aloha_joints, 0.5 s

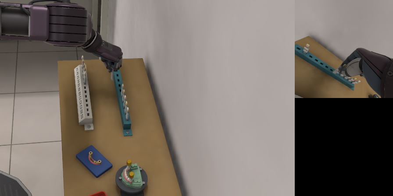R joints 92 21 -126 99 -142 68 -61, 552 -72 123, 11 -3 -99, 95 -28 11, 0, tips 12 33 105, 14 45 106, 6 37 56, -8 34 50, -18 33 46. Torso joints 828. Base. Camera 215 -922 908, 35 62 -70, 92 -38 12
[1.606, 0.375, -2.198, 1.735, -2.477, 1.194, -1.071, 0.00, 0.012, 0.033, 0.105, 0.014, 0.045, 0.106, 0.006, 0.037, 0.056, -0.008, 0.034, 0.050, -0.018, 0.033, 0.046, 0.828, 0.000, 0.000, 0.000]

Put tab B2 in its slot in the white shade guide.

[1.602, 0.221, -2.320, 1.911, -2.483, 1.364, -0.737, 0.00, 0.013, 0.042, 0.102, 0.015, 0.037, 0.103, 0.006, 0.037, 0.054, -0.008, 0.035, 0.048, -0.018, 0.034, 0.044, 0.829, 0.000, 0.000, 0.000]
